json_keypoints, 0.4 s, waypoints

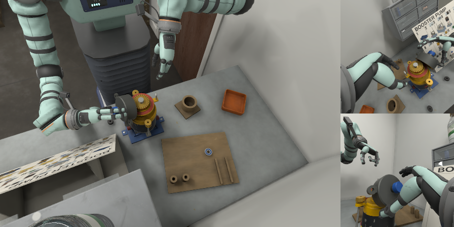R 489 -99 207, -9 93 -36, 64 33 69, 81, tips 13 -19 98, 18 98 99, 4 98 100. L 450 50 293, -4 -32 -95, -100 10 0, 23, tips 12 -15 105, 13 -64 106, 5 -37 62. Base. Camera 803 -100 760, -38 25 -89, 40 91 8
{"right": {"points": [500.4, -210.0, 250.2, 457.1, -115.6, 171.9, 521.9, -82.0, 241.1], "thumb": [12.9, -19.4, 98.3], "index": [17.8, 97.9, 98.7], "middle": [3.6, 98.2, 100.3]}, "left": {"points": [454.8, 88.8, 406.3, 429.0, 52.2, 292.9, 471.8, 48.0, 292.7], "thumb": [12.2, -14.6, 104.6], "index": [12.7, -63.9, 105.7], "middle": [5.3, -36.6, 62.4]}, "base": [0.0, 0.0, 0.000]}

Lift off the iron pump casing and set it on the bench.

{"right": {"points": [497.6, -184.7, 240.0, 454.5, -90.3, 161.5, 519.4, -56.7, 230.6], "thumb": [12.6, -20.0, 98.3], "index": [17.8, 98.1, 98.3], "middle": [3.6, 98.4, 100.2]}, "left": {"points": [454.8, 89.1, 406.8, 429.0, 52.7, 293.3, 472.1, 48.4, 293.2], "thumb": [12.1, -14.5, 104.6], "index": [13.0, -63.7, 105.7], "middle": [5.3, -36.5, 62.1]}}
